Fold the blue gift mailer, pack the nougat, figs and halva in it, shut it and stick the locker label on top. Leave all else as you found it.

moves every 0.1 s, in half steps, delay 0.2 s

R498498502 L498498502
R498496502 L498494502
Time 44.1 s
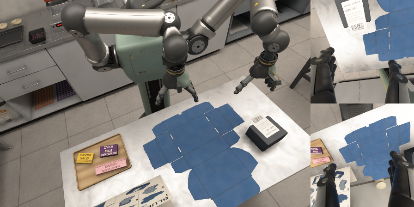C553 R501644366500600501599500517126t500425645i523574647m500574647r477574647e427570391 L587663387500600500402500482126t500576645i523426647m500426647r477426647e586579463

R496488502e502490500 L498488502e500488496
R496476502e500478498 L496476502e502478496
R496466502e502468498 L496466502e502466496
R498458502e504460500 L498456502e500460498
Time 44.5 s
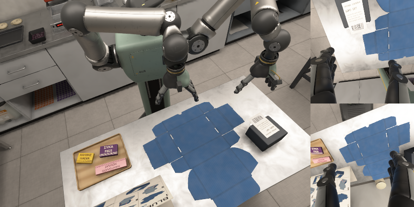C553 R501642366500600501599500517126t500425645i523574647m500574647r477574647e427569392 L587662387500600500402500482126t500576645i523426647m500426647r477426647e586578463

R498448502e504456504 L498446502e496454498
R498446502e504456506 L498446502e496454498
R496452502e504458502 L496452502e498456496
R496458502e504460500 L496456502e500458496
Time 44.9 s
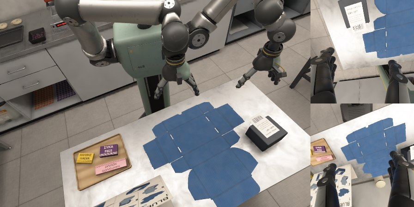C553 R501632366500600501599500516126t500425645i523574647m500574647r477574647e427560392 L587652387500600500402500482126t500576645i523426647m500426647r477426647e586569463

R498460502e504460500 L498458502e500460496
R498456502e504458500 L498456500e500458496
R498458502e502460498 L498458502e502460496
R496460502e502462498 L496458502e502460498
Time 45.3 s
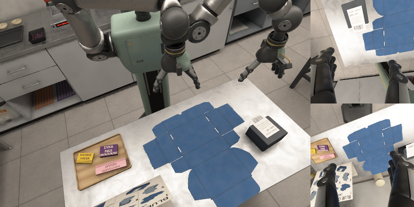C553 R501623366500600501599500516126t500425645i523574647m500574647r477574647e427551393 L587642387500600500402500482126t500576645i523426647m500426647r477426647e585560463

R496460502e502460498 L496458502e502460498
R496458502e502460498 L498458502e500458496
R498456502e504460500 L498458502e500458496
R498458502e504460500 L498456502e500460496
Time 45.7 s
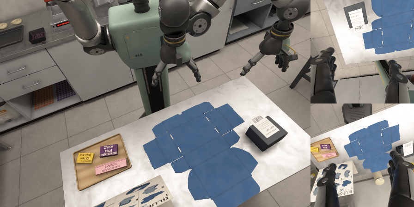C553 R501614366500600501599500516126t500425645i523574647m500574647r477574647e427542393 L587634387500600500402500482126t500576645i523426647m500426647r477426647e586551463

R498460502e502460500 L496458502e502460496
R496458502e502460500 L496458502e500458498
R496456502e502460500 L496456502e500458496
R496458504e502460498 L498456502e500460496
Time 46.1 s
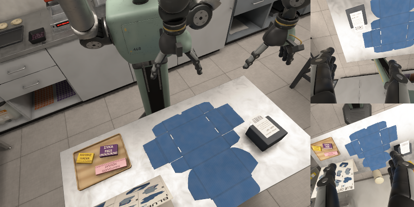C553 R501605366500600501599500517126t500425645i523574647m500574647r477574647e427533393 L587625387500600500402500482126t500576645i523426647m500426647r477426647e586542463

R496460504e504460498 L498458502e502460496
R498462502e502460496 L498462502e502460496
R498468502e502464492 L496470502e506464496
R496478502e502474492 L496478502e506474496
